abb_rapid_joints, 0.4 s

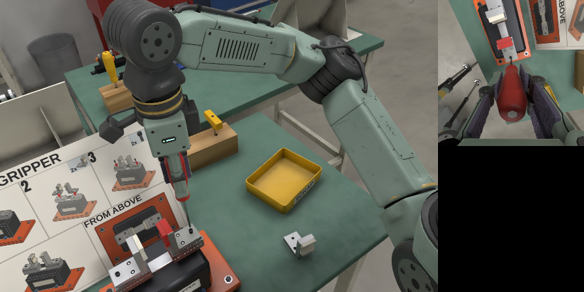R joints 27 111 -58 101 119 -115 -157, 582 194 301, 0 -1 -100, 90 -44 0, 26. Torso joints 613. Base. Camera 247 363 697, 59 -45 -67, -66 -75 -8
MoveAbsJ [26.7,111.2,-57.8,100.5,119.5,-115.3,-156.9], vmax, fine, tool0;
g_MoveTo 26.3;
Set_torso [613.2];
Set_base [0.0,0.0,0.0];

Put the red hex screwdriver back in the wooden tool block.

MoveAbsJ [30.5,113.6,-60.5,96.4,118.9,-114.1,-148.9], vmax, fine, tool0;
g_MoveTo 16.9;
Set_base [0.1,0.0,0.0];
